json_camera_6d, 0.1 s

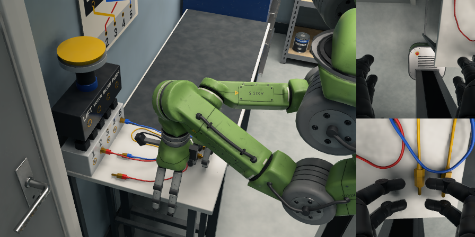R 77 120 1237, -5 74 68, 33 -63 71, 27, tips 19 -21 131, 18 22 131, -18 21 131, -18 -22 131. L -10 151 941, -3 74 67, 30 -64 71, 126, tips 18 74 147, 18 -74 147, -18 -74 147, -18 74 147. Base. Camera 932, 3 -74 -67
{"right": {"position": [0.077, 0.120, 1.237], "rotation": [-0.944, -0.252, 0.211, 0.326, -0.629, 0.706], "gripper": 0.027, "thumb": [0.019, -0.021, 0.131], "index": [0.018, 0.022, 0.131], "middle": [-0.018, 0.021, 0.131], "ring": [-0.018, -0.022, 0.131]}, "left": {"position": [-0.010, 0.151, 0.941], "rotation": [-0.952, -0.223, 0.208, 0.304, -0.635, 0.710], "gripper": 0.126, "thumb": [0.018, 0.074, 0.147], "index": [0.018, -0.074, 0.147], "middle": [-0.018, -0.074, 0.147], "ring": [-0.018, 0.074, 0.147]}, "base": [0.000, 0.000, 0.000]}

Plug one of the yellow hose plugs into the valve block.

{"right": {"position": [0.069, 0.130, 1.238], "rotation": [-0.944, -0.252, 0.213, 0.327, -0.626, 0.708], "gripper": 0.028, "thumb": [0.019, -0.022, 0.131], "index": [0.018, 0.022, 0.131], "middle": [-0.018, 0.021, 0.131], "ring": [-0.018, -0.022, 0.131]}, "left": {"position": [-0.010, 0.151, 0.942], "rotation": [-0.952, -0.222, 0.209, 0.304, -0.636, 0.710], "gripper": 0.126, "thumb": [0.018, 0.074, 0.147], "index": [0.018, -0.074, 0.147], "middle": [-0.018, -0.074, 0.147], "ring": [-0.018, 0.074, 0.147]}, "base": [0.000, 0.000, 0.000]}
